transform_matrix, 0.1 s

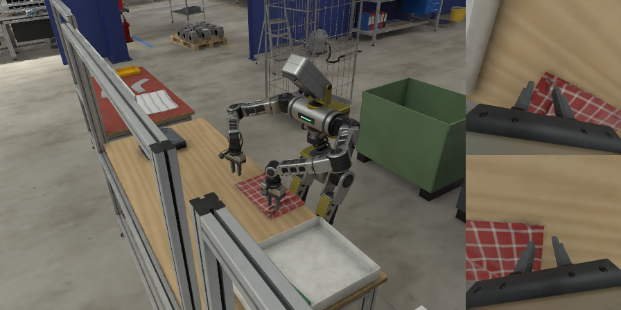R 430 -188 880, 0 0 -100, 21 -98 0, 34. L 456 161 879, 0 0 -100, 21 -98 0, 36. Base. Camera 1315 1222 1977, -45 -73 -51, -83 55 -6
right matrix: 0.978 0.209 0.003 0.430 0.209 -0.978 0.001 -0.188 0.003 0.000 -1.000 0.880; gripper: 0.034
left matrix: 0.979 0.206 -0.004 0.456 0.206 -0.979 -0.002 0.161 -0.004 0.001 -1.000 0.879; gripper: 0.036
base: 0.000 0.000 0.000

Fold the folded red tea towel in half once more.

right matrix: 0.978 0.209 0.003 0.428 0.209 -0.978 0.001 -0.182 0.003 0.000 -1.000 0.876; gripper: 0.028
left matrix: 0.978 0.208 -0.003 0.450 0.208 -0.978 -0.001 0.158 -0.003 0.001 -1.000 0.876; gripper: 0.030
